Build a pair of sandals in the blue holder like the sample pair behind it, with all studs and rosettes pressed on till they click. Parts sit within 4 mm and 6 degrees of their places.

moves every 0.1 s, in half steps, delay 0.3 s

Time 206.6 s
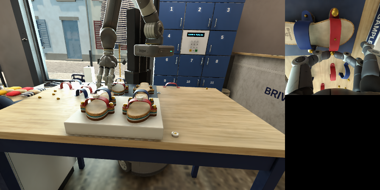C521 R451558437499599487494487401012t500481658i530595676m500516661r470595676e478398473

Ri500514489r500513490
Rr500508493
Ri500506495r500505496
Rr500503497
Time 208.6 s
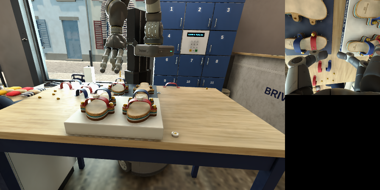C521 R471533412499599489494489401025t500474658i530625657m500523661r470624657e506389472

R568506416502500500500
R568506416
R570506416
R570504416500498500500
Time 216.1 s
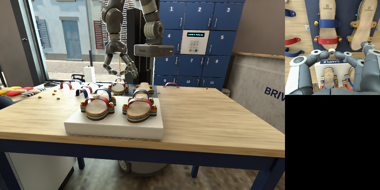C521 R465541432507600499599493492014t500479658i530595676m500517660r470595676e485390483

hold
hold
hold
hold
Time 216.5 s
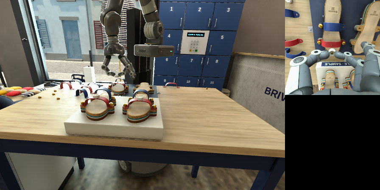C521 R464542433507600500600493494014t500479658i530595676m500517660r470595676e484391482

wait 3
R501520508
R501536516500498500500
R501534512
R500522506
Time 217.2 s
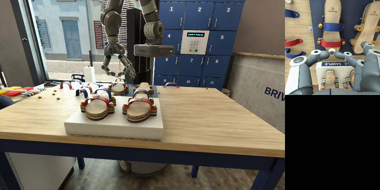C521 R464544434506600500600494493014t500479658i530595676m500517660r470595676e483392481

R502516502
R500512500
R500506500
R500502500
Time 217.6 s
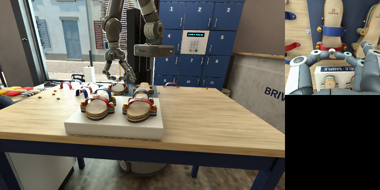C521 R464550436507600500600493494014t500479658i530595676m500517660r470595676e480394478

hold
hold
Rt500504498m500495498
Rt500499500m500499500
Rt500498500m500502500
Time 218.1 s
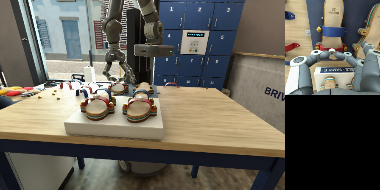C521 R464551436506600500600494494014t500479658i530595676m500517660r470595676e480395478

Rt500497500m500503500
Rt500495500m500505500
Ri500508496m500506500r500509496
Ri500518490r500517491
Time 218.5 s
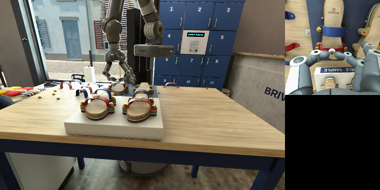C521 R464551436506600500600494494016t500478658i530595676m500517661r470595676e480395478

Rt500499500i500520488r500521487
Ri500518488r500518487
Ri500513490r500512491
Ri500509493r500509493
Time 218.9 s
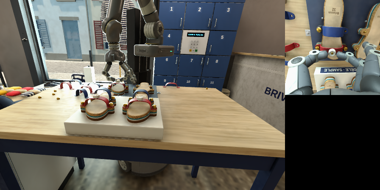C521 R464551436507600500600493494025t500474658i530607670m500523661r470606671e480395478

hold
Rr500503497
Ri500501499
hold
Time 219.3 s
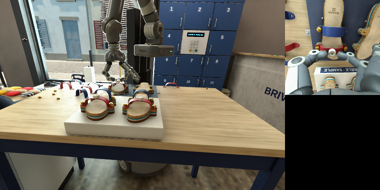C521 R464551436507600500600493494026t500474658i530623658m500524661r470623659e480395478

R500494500r500504497
R500484500
R502468500r500503497
R502452500
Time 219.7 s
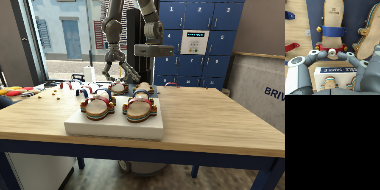C521 R464551436507600500600493494026t500474658i530624657m500524661r470621660e480395478

R500448500
R500454502
R500470500
R500488500
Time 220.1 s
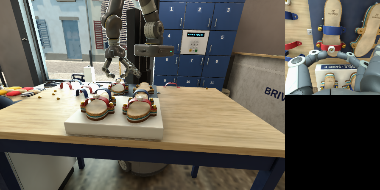C521 R464543435506600500600494494026t500474658i530625657m500524661r470625657e485390484

hold
hold
B496500500
B486500500
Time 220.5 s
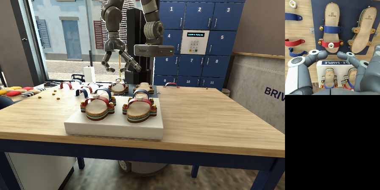C521 R464537436506600500600494494026t500474658i530625657m500524661r470625657e487388486

B471500499
B458500495
B448501494
B444501495
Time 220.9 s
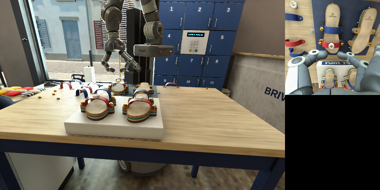C521 R461537439506600500600494495026t500474658i530625657m500524661r470625657e483388490

B444501498
B449501499
B459501499
B471501500
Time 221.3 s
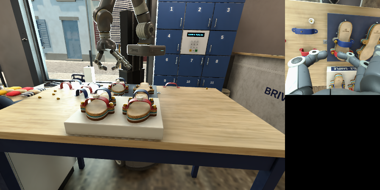C521 R445537455507600500600493495026t500474658i530625657m500524661r470625657e465388507

R504500496 B486501500
hold
hold
hold
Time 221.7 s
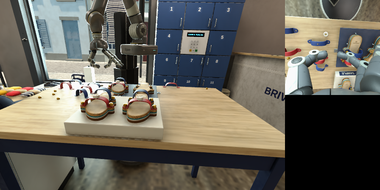C521 R432537466507600500600493494026t500474658i530625657m500524661r470625657e455388517

hold
hold
hold
R518488497500506500500 B500500500
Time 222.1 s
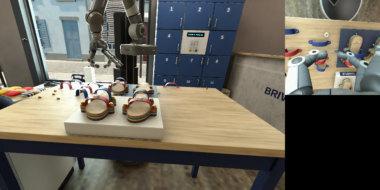C521 R433537466507600500600493494026t500474658i530625657m500524661r470625657e456388517

R540478495500514500500
R569484490500522502500
R593496485500530502500
R603506482500534502500
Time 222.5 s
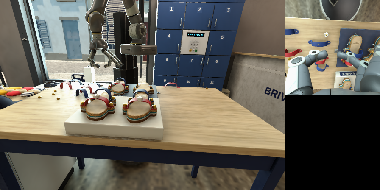C521 R435535465507600499599493491026t500474658i530625657m500524661r470625657e459386518

R607510481500536500500
R607514485500538500500
R607514487500540500500
R608514491500542500500
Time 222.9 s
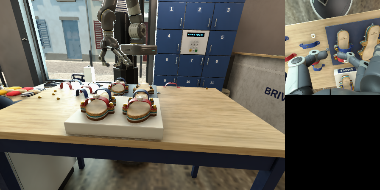C521 R456535462504600498595495468026t500474658i530625657m500524661r470625657e470384516

R608516495502542500500
R606514500502542500500
R605514504500542500500
R603514510500540500500
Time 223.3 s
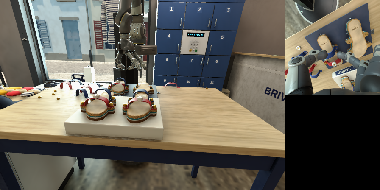C521 R480538460503600498580496440026t500474658i530625657m500524661r470625657e481385511

R601514514500540500500
R604514516500540500500
R606516520502540500500
R604516526502540500500
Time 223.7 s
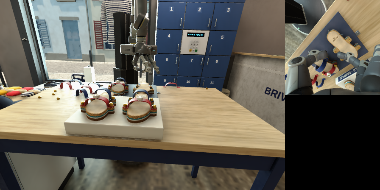C521 R503542461501600498557498418026t500474658i530625657m500524661r470625657e495386508

R605514530502540500500
R603514532500538500500
R603516532500536498500
R595522531502532498500
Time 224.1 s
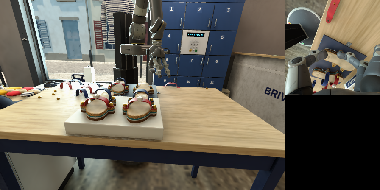C521 R526545466500600499528499404026t500474658i530625657m500524661r470625657e510389508

R582524526502526500500
R554526518500518500500
R525528508500510498500
R506518502
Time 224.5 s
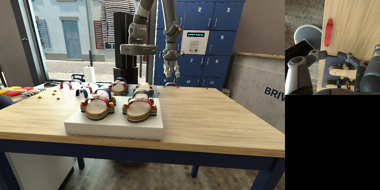C521 R548549473499600500502500400026t500474658i530625657m500524661r470625657e525393510

R500506498
hold
hold
hold
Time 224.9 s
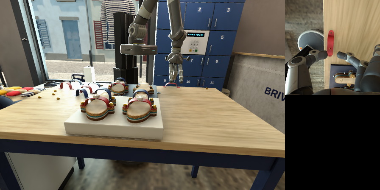C521 R554554474500600500495500400026t500474658i530625657m500524661r470625657e529396508

hold
hold
hold
hold
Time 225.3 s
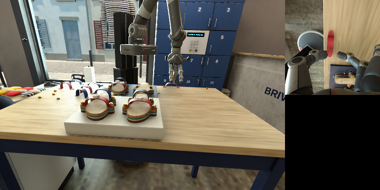C521 R554554474500600500496500400026t500474658i530625657m500524661r470625657e529396508

R498516506500502500500
R499530512500504500500
R501536508
R500532504500502500500
R498524502
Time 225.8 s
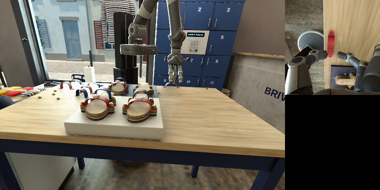C521 R553557476500600500494500400026t500474658i530625657m500524661r470625657e531397507

R500514500
R500506500
hold
hold
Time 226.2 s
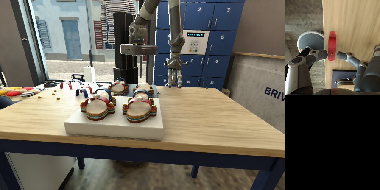C521 R553563476500600500493500400026t500474658i530625657m500524661r470625657e534401503

Rt500505500m500494500
hold
Rt500505500
Rt500504500m500494499
Rt500499499m500497498r500499501
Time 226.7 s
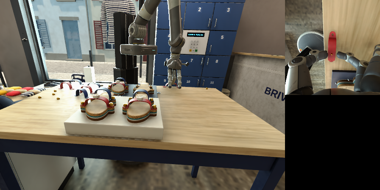C521 R553563476500600500493500400020t500477658i530625657m500520661r470625657e534401503

Rt500501498i500496503m500495497r500496504
Ri500493506m500495497r500493506
Rt500503498i500493506m500495498r500493506
Ri500492506r500493505
Rt500504498i500492506m500494498r500492506
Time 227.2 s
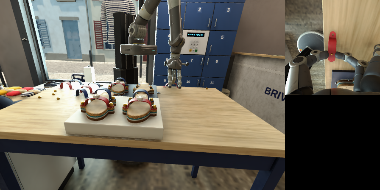C521 R553563476500600500493500400017t500477658i530621660m500517660r470622660e534401503

Rt500505498i500492506m500493497r500492506
R500496500i500492505r500492505
R500490500i500492505m500492497r500492505
R496478498i500492505r500492505
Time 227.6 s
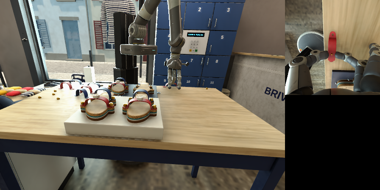C521 R553563476500600500493500400016t500477658i530612667m500517660r470613667e534401503

R489464493i500492505r500492505
R479458484
R462460471
R447464458
